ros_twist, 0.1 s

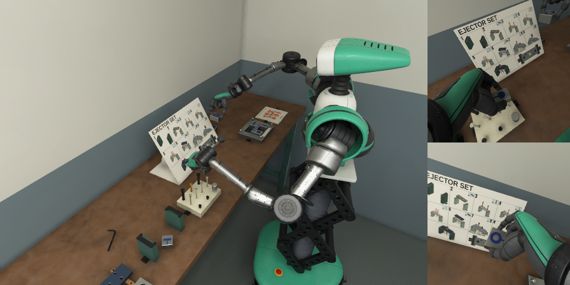R 543 -130 1095, 15 35 -92, 94 -34 3, 32, tips 14 14 124, 15 77 125, 6 45 63, -10 43 56, -22 42 51. L 500 201 1011, -17 -37 -91, -89 45 -1, 14, tips 15 -26 124, 16 -65 126, 7 -45 62, -10 -43 56, -22 -42 51. Base. Camera 198 1068 1789, 24 -78 -57, -96 -29 0

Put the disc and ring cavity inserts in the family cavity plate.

right_twist: {linear: {x: 0.000, y: 0.000, z: 0.000}, angular: {x: 0.00, y: 0.00, z: 0.00}}
right_gripper: {position: 0.017}
right_thumb: {thumb_x: 0.000, thumb_y: 0.000, thumb_z: 0.000}
right_index: {index_x: 0.000, index_y: 0.000, index_z: 0.000}
right_middle: {middle_x: 0.000, middle_y: 0.000, middle_z: 0.000}
right_ring: {ring_x: 0.000, ring_y: 0.000, ring_z: 0.000}
right_little: {little_x: 0.000, little_y: 0.000, little_z: 0.000}
left_twist: {linear: {x: 0.000, y: 0.000, z: 0.000}, angular: {x: 0.00, y: 0.00, z: 0.00}}
left_gripper: {position: 0.000}
left_thumb: {thumb_x: 0.000, thumb_y: 0.000, thumb_z: 0.000}
left_index: {index_x: 0.000, index_y: 0.000, index_z: 0.000}
left_middle: {middle_x: 0.000, middle_y: 0.000, middle_z: 0.000}
left_ring: {ring_x: 0.000, ring_y: 0.000, ring_z: 0.000}
left_little: {little_x: 0.000, little_y: 0.000, little_z: 0.000}
cmd_vel: {linear: {x: -0.079, y: -0.233}, angular: {z: 0.19}}
